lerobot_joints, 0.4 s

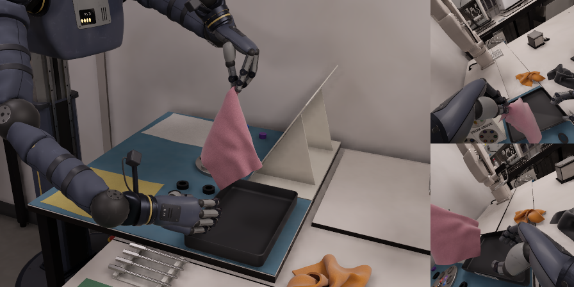R joints 35 27 -28 44 118 -60 -23, 621 -186 114, -16 92 -37, 98 17 0, 46, tips 15 17 124, 21 78 125, 4 78 125, -13 78 122, -28 80 109. L joints 66 7 -56 90 27 -100 73, 606 -28 336, 4 -17 -99, -97 -23 0, 0, tips 14 -41 126, 22 -53 126, 4 -47 126, -13 -47 121, -28 -49 109. Torso joints 770. Base. Camera 1152 -938 670, -50 76 -41, 83 56 2
{"right_j1.pos": 35.5, "right_j2.pos": 26.6, "right_j3.pos": -27.7, "right_j4.pos": 43.8, "right_j5.pos": 118.0, "right_j6.pos": -60.1, "right_j7.pos": -23.3, "right_grip.pos": 48, "right_thumb_x.pos": 14.7, "right_thumb_y.pos": 16.5, "right_thumb_z.pos": 124.5, "right_index_x.pos": 21.0, "right_index_y.pos": 77.7, "right_index_z.pos": 125.1, "right_middle_x.pos": 4.2, "right_middle_y.pos": 78.1, "right_middle_z.pos": 125.0, "right_ring_x.pos": -12.6, "right_ring_y.pos": 77.9, "right_ring_z.pos": 121.7, "right_little_x.pos": -27.9, "right_little_y.pos": 79.7, "right_little_z.pos": 108.8, "left_j1.pos": 66.3, "left_j2.pos": 6.8, "left_j3.pos": -55.9, "left_j4.pos": 89.9, "left_j5.pos": 27.0, "left_j6.pos": -100.4, "left_j7.pos": 73.0, "left_grip.pos": 0, "left_thumb_x.pos": 14.1, "left_thumb_y.pos": -41.1, "left_thumb_z.pos": 125.9, "left_index_x.pos": 21.7, "left_index_y.pos": -52.7, "left_index_z.pos": 126.4, "left_middle_x.pos": 3.6, "left_middle_y.pos": -47.0, "left_middle_z.pos": 125.6, "left_ring_x.pos": -12.5, "left_ring_y.pos": -47.3, "left_ring_z.pos": 121.2, "left_little_x.pos": -27.9, "left_little_y.pos": -48.5, "left_little_z.pos": 108.8, "t1.pos": 770.0, "forward.pos": 0.0, "left.pos": 0.0, "turn_left.pos": 0.0}

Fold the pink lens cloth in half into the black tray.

{"right_j1.pos": 34.1, "right_j2.pos": 26.6, "right_j3.pos": -27.0, "right_j4.pos": 45.5, "right_j5.pos": 118.8, "right_j6.pos": -59.1, "right_j7.pos": -22.7, "right_grip.pos": 49, "right_thumb_x.pos": 14.8, "right_thumb_y.pos": 16.2, "right_thumb_z.pos": 124.5, "right_index_x.pos": 21.0, "right_index_y.pos": 77.9, "right_index_z.pos": 125.1, "right_middle_x.pos": 4.2, "right_middle_y.pos": 78.2, "right_middle_z.pos": 124.9, "right_ring_x.pos": -12.5, "right_ring_y.pos": 77.9, "right_ring_z.pos": 121.7, "right_little_x.pos": -27.8, "right_little_y.pos": 79.9, "right_little_z.pos": 108.8, "left_j1.pos": 69.0, "left_j2.pos": 7.7, "left_j3.pos": -59.6, "left_j4.pos": 90.0, "left_j5.pos": 29.3, "left_j6.pos": -101.7, "left_j7.pos": 79.2, "left_grip.pos": 0, "left_thumb_x.pos": 15.6, "left_thumb_y.pos": -56.9, "left_thumb_z.pos": 121.1, "left_index_x.pos": 20.1, "left_index_y.pos": -40.6, "left_index_z.pos": 122.4, "left_middle_x.pos": 3.9, "left_middle_y.pos": -44.4, "left_middle_z.pos": 124.3, "left_ring_x.pos": -12.5, "left_ring_y.pos": -47.5, "left_ring_z.pos": 121.6, "left_little_x.pos": -27.8, "left_little_y.pos": -48.4, "left_little_z.pos": 108.7, "t1.pos": 770.3, "forward.pos": 0.1, "left.pos": 0.0, "turn_left.pos": 0.0}
